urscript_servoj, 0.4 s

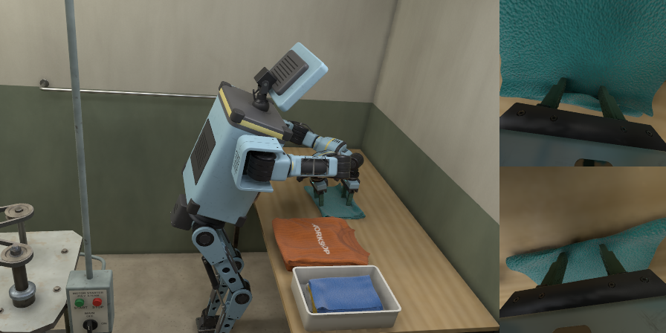R joints 104 -6 -116 82 73 -64 95, 448 89 821, 23 1 -97, -2 100 1, 60. L joints 87 11 -80 57 68 -82 44, 589 88 821, 1 -1 -100, 2 100 -1, 60. Torso joints 462. Base. Camera -372 -1667 1981, 22 85 -47, 97 -20 11
servoj([1.8226, -0.1068, -2.0225, 1.4325, 1.2799, -1.1236, 1.6629]) # right
rq_move(115) # right
servoj([1.5215, 0.1887, -1.3924, 0.9877, 1.1952, -1.4305, 0.7715]) # left
rq_move(116) # left
set_torso([0.462])
set_base([0.000, 0.000, 0.0000])

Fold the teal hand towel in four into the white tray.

servoj([1.8129, -0.1084, -2.0267, 1.4200, 1.2743, -1.1181, 1.6575]) # right
rq_move(134) # right
servoj([1.5144, 0.1887, -1.3927, 0.9814, 1.1909, -1.4204, 0.7666]) # left
rq_move(134) # left
